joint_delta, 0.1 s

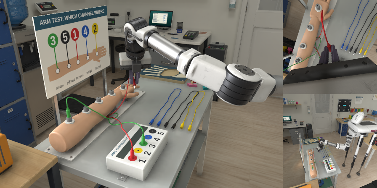R joints -60 98 76 73 75 89 31, 838 183 187, 22 -26 -94, -74 -68 1, 10. Torso joints 558. Base. Camera 349 920 540, 48 -77 -42, -85 -53 0

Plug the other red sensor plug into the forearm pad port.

R481490481507504449441490 B500500500
